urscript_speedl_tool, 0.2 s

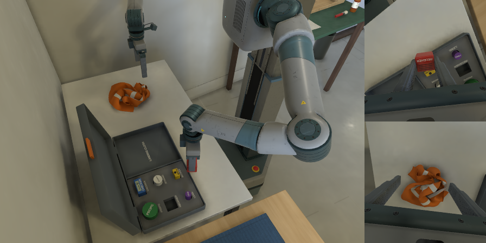R -201 837 1111, 0 100 0, 34 0 -94, 128. L 43 897 584, 1 100 1, 0 1 -100, 45. Base. Camera 1005, 0 75 66, 100 -1 0

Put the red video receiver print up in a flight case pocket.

speedl(in_tool([0.000, 0.000, 0.000, 0.00, 0.00, 0.00]), a=5) # right
rq_move(0) # right
speedl(in_tool([-0.133, 0.183, 0.002, 0.00, 0.00, -0.58]), a=5) # left
rq_move(185) # left
set_base([0.000, 0.000, 0.00])
